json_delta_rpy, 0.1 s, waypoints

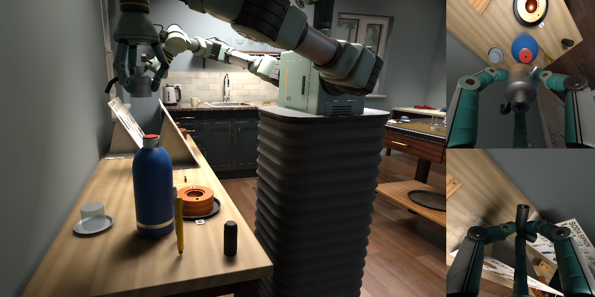R 621 -295 324, 56 -7 -82, 20 -95 22, 15, tips 0 -15 145, 14 8 146, -13 7 145. L 611 194 367, -1 -1 -100, -98 21 0, 43, tips 0 30 146, 25 -15 146, -25 -15 146. Base. Camera 587 851 391, -24 -93 -26, -97 25 1

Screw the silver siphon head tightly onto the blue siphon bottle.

{"right": {"position": {"x": -3.6, "y": 6.5, "z": 4.2}, "rotation": {"roll": -0.2, "pitch": 0.0, "yaw": -0.3}, "grip": 0.00, "thumb": {"thumb_x": 1.0, "thumb_y": 10.9, "thumb_z": -5.8}, "index": {"index_x": -19.1, "index_y": -11.1, "index_z": -11.1}, "middle": {"middle_x": 16.9, "middle_y": -5.3, "middle_z": -9.0}}, "left": {"position": {"x": -3.6, "y": 6.6, "z": 2.0}, "rotation": {"roll": -0.2, "pitch": -0.4, "yaw": -0.4}, "grip": 0.20, "thumb": {"thumb_x": 1.0, "thumb_y": -23.0, "thumb_z": -10.0}, "index": {"index_x": -31.9, "index_y": 17.1, "index_z": -19.0}, "middle": {"middle_x": 30.9, "middle_y": 17.2, "middle_z": -18.0}}, "base": {"forward": 0.2, "left": -0.4, "turn_left": 0.0}}
